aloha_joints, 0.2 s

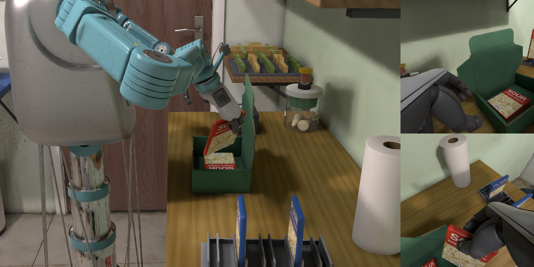R joints 58 68 -76 137 44 -74 155, 387 -210 261, 30 65 -69, 40 -75 -53, 10, tips 15 34 124, 20 59 125, 4 59 125. L joints 28 74 -63 113 92 -10 3, 378 221 182, 0 -57 -82, -93 30 -21, 44, tips 15 -17 125, 21 -76 125, 4 -76 125. Torso joints 547. Base. Camera 62 -1384 702, 19 91 -37, 98 -20 1
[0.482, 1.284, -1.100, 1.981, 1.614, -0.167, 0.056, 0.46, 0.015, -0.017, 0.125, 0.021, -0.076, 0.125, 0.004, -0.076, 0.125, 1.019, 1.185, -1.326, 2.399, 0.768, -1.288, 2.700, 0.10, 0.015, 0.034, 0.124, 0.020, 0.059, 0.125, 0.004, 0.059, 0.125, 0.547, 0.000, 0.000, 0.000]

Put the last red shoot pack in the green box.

[0.481, 1.284, -1.099, 1.981, 1.618, -0.166, 0.052, 0.46, 0.016, -0.017, 0.124, 0.021, -0.076, 0.125, 0.004, -0.076, 0.125, 0.964, 0.992, -1.325, 2.345, 0.702, -1.399, 2.930, 0.00, 0.017, 0.049, 0.119, 0.020, 0.049, 0.122, 0.005, 0.054, 0.123, 0.547, 0.000, 0.000, 0.000]
